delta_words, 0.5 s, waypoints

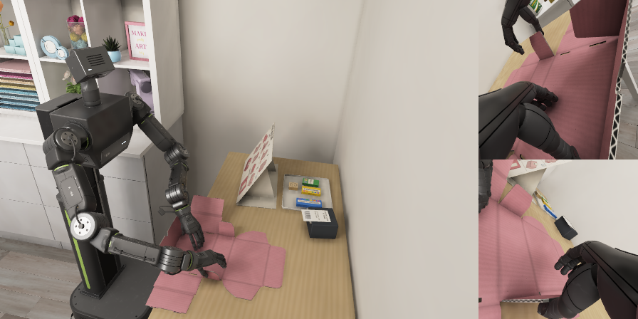R -66 919 820, 34 94 10, 74 -33 58, 50, tips 13 8 105, 17 70 105, 3 71 105, -11 71 102, -23 73 91. L -173 965 1005, 3 100 5, -63 -2 78, 81, tips 13 12 102, 18 -89 104, 3 -91 104, -10 -90 102, -23 -87 86. Base. Camera 979, 1 50 87, 100 -3 0

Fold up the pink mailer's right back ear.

R right 17 down 33 away 75 tipnear 4 ccw 2 tipleft 6 close 2t501502500i500501500r500499501l500500500 L right 1 down 6 away 1 tipaway 1 tipleft 1 close 1t500499500i500500501m501501502r500500500l500499499 B500500500
